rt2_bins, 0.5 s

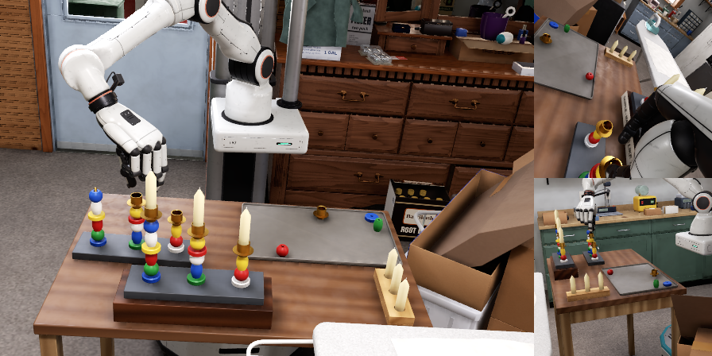R 636 -301 194, 0 2 -100, 49 87 2, 21, tips 21 37 177, 21 95 178, 9 63 104, -14 58 93, -31 56 84. Camera 1935 -220 874, -88 14 -45, 12 99 8

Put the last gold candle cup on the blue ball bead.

0 98 211 112 127 128 151 216 128 128 128 128 128 128 128 127 129 128 128 128 128 128 128
